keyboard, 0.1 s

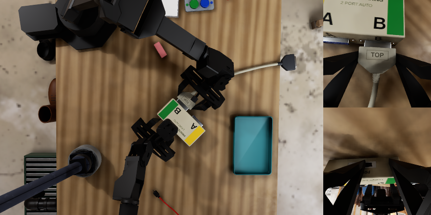R 30 854 -90, 41 83 39, -70 1 71, 44. L 107 859 -4, -40 83 -39, -72 -1 70, 61. Camera 881, 2 100 -3, 100 -2 0

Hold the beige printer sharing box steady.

R> d1 L> x5
